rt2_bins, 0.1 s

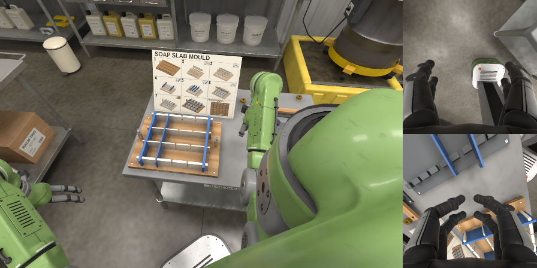R 367 -453 120, 0 1 -100, -41 91 0, 15, tips 18 -16 146, 18 15 147, -18 15 146, -18 -15 147. L 477 268 128, 0 0 -100, 0 -100 0, 126, tips 18 74 147, 18 -74 147, -18 -74 147, -18 74 147. Base. Head -33 55. Camera 93 -40 768, 48 -31 -82, -55 -84 0

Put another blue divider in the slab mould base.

0 116 113 128 128 128 141 226 128 128 128 128 128 128 128 128 128 128 128 128 128 128 128 128 128 128 0 128 128 128 128 128 128 128 128 128 128 128 128 128 128 128 128 128
